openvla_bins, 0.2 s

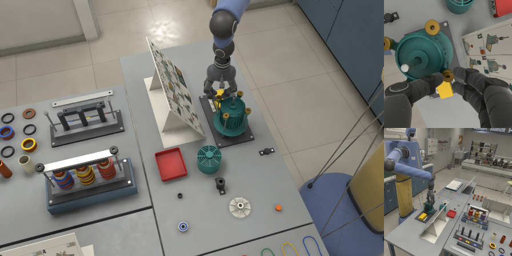R 112 -137 1484, 0 56 83, -100 -6 5, 15, tips 0 -20 177, 15 18 178, -15 18 178. Base. Camera 1357, 0 -56 -83

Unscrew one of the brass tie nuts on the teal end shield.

128 128 128 128 128 128 23 128 129 128 128 126 128 128 126 128 128 128 128
